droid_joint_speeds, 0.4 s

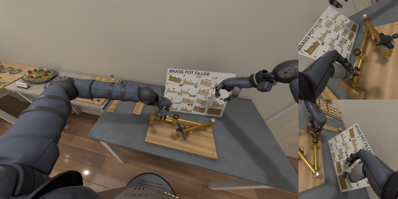R joints 62 64 -46 101 90 -73 -15, 538 -300 243, 0 0 -100, 70 71 0, 22, tips 15 29 124, 23 66 126, 7 65 125, -10 40 66, -22 39 60. L joints 82 30 -97 112 54 -53 44, 479 -19 124, 2 -1 -100, -65 76 -2, 0, tips 14 -40 124, 23 -46 124, 6 -47 124, -10 -42 58, -22 -41 52. Torso joints 759. Base. Camera 125 13 610, 67 11 -73, 16 -99 0

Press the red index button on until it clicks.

[-0.01, 0.03, 0.01, 0.04, 0.01, 0.01, 0.02, 0.77, 0.000, 0.000, 0.000, 0.000, 0.000, 0.000, 0.000, 0.000, 0.000, 0.000, 0.000, 0.000, 0.000, 0.000, 0.000, 0.15, 0.06, 0.07, 0.12, 0.15, -0.10, 0.01, 1.00, -0.001, 0.006, 0.003, 0.002, -0.007, 0.002, 0.000, -0.005, -0.001, 0.001, 0.001, 0.008, 0.001, 0.002, 0.005, 0.001, 0.000, 0.000, 0.000]
